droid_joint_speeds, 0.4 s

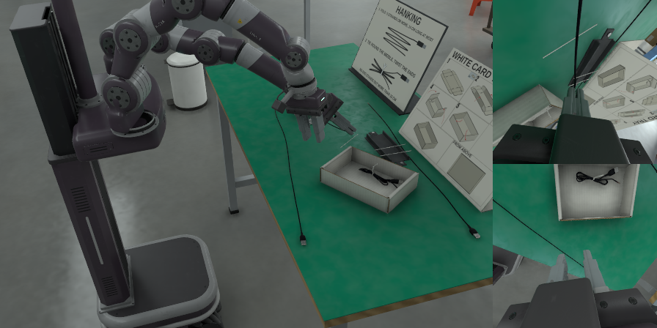R joints 25 22 24 80 0 42 -65, 499 -394 190, 18 -8 -98, 62 -76 17, 29. L joints -34 81 8 29 0 11 125, 684 -227 74, 65 -43 -63, 74 19 64, 2. Torso joints 691. Base. Camera 110 -1386 838, 17 81 -56, 97 -25 -7

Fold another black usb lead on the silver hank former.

[0.00, 0.00, 0.00, -0.01, 0.00, 0.00, 0.00, 0.69, -0.24, -0.58, 0.16, 0.60, -0.03, 0.95, -0.79, 1.00, -0.001, 0.000, 0.000, 0.000]
